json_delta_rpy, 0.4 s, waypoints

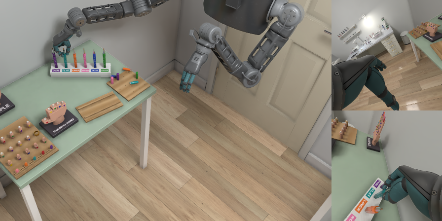R 499 -686 890, -7 8 -99, 68 -73 -11, 6, tips 15 36 124, 23 58 125, 6 56 125, -10 41 61. L 459 -3 1068, 0 0 -100, -100 0 0, 96, tips 15 12 123, 21 -106 124, 4 -106 125, -13 -107 122. Base. Camera 1612 474 2301, -58 -29 -76, -52 85 7

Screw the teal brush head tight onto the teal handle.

{"right": {"position": {"x": 0.6, "y": -0.3, "z": -0.1}, "rotation": {"roll": -0.3, "pitch": -0.2, "yaw": -50.2}, "grip": 0.00, "thumb": {"thumb_x": 1.9, "thumb_y": 9.7, "thumb_z": -3.1}, "index": {"index_x": -1.0, "index_y": -5.1, "index_z": -2.1}, "middle": {"middle_x": -0.1, "middle_y": -4.1, "middle_z": -1.7}, "ring": {"ring_x": 0.0, "ring_y": 1.0, "ring_z": -3.0}}, "left": {"position": {"x": 0.1, "y": 0.2, "z": 0.3}}, "base": {"forward": 0.0, "left": 0.2, "turn_left": 0.0}}
